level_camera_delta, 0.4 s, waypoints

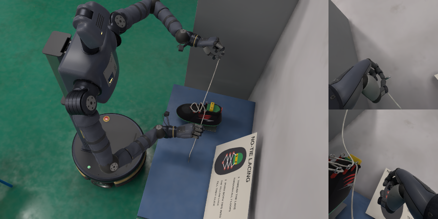R 251 1510 712, 87 50 -1, 49 -87 -8, 4, tips 17 33 106, 18 61 108, 6 43 74, -10 40 66, -22 40 59. L 325 1248 993, 69 53 -50, -59 80 3, 0, tips 18 -37 106, 19 -52 108, 7 -45 62, -10 -43 56, -22 -42 51. Base. Camera 1637, 3 87 49, 100 -4 0

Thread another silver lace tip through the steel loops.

R499500500t500500500i500500501m500500500r500500499l500500499 L496582492506503510500t500496498i501505497m500500501r500501500l500500500
